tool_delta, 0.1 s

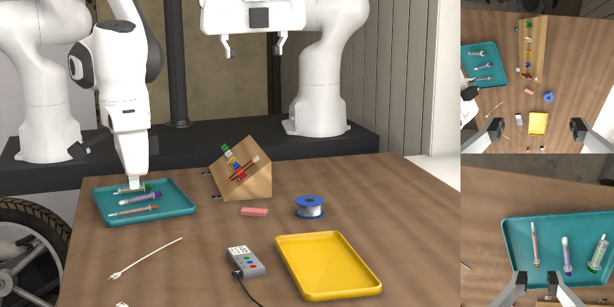R -194 352 1089, 2 100 1, -28 -1 96, 24. L 41 135 1201, 0 100 0, 97 0 23, 80. Camera 1162, -1 27 96, 100 3 0

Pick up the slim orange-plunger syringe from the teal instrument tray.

R497499509501500492500 L500500500
